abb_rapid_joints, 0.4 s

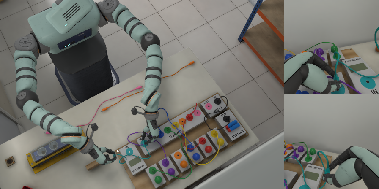R joints 115 47 -68 49 110 -61 67, 807 -109 988, 11 62 -78, 99 -17 0, 1, tips 12 30 104, 13 51 105, 6 38 55. L joints 116 41 -79 51 104 -51 76, 808 42 924, 11 -60 -80, -98 -18 0, 2, tips 12 -28 104, 14 -48 105, 5 -37 55. Torso joints 84. Base. Camera 1077 -110 2180, -34 18 -92, 50 87 -1
T_ROB_R: MoveAbsJ [115.3,47.1,-67.7,49.0,110.0,-61.4,67.4], vmax, fine, tool0;
T_ROB_R: g_MoveTo 1.2;
T_ROB_R: Set_thumb [12.2,30.4,104.5];
T_ROB_R: Set_index [13.4,50.9,105.1];
T_ROB_R: Set_middle [5.9,37.5,54.6];
T_ROB_L: MoveAbsJ [115.6,40.6,-79.2,51.2,103.7,-50.6,75.7], vmax, fine, tool0;
T_ROB_L: g_MoveTo 2.4;
T_ROB_L: Set_thumb [12.1,-27.5,104.4];
T_ROB_L: Set_index [13.9,-47.8,105.3];
T_ROB_L: Set_middle [5.4,-37.1,54.7];
Set_torso [84.0];
Set_base [0.0,0.0,0.0];

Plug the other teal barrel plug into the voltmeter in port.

T_ROB_R: MoveAbsJ [115.3,47.0,-67.7,48.8,110.1,-61.5,67.3], vmax, fine, tool0;
T_ROB_R: g_MoveTo 0.0;
T_ROB_R: Set_thumb [13.0,35.3,103.1];
T_ROB_R: Set_index [13.7,45.5,104.2];
T_ROB_R: Set_middle [5.8,37.5,54.7];
T_ROB_L: MoveAbsJ [114.5,40.5,-79.4,51.7,102.5,-49.4,76.0], vmax, fine, tool0;
T_ROB_L: g_MoveTo 0.0;
T_ROB_L: Set_thumb [12.8,-33.3,102.9];
T_ROB_L: Set_index [14.6,-42.5,103.5];
T_ROB_L: Set_middle [5.4,-37.1,54.8];
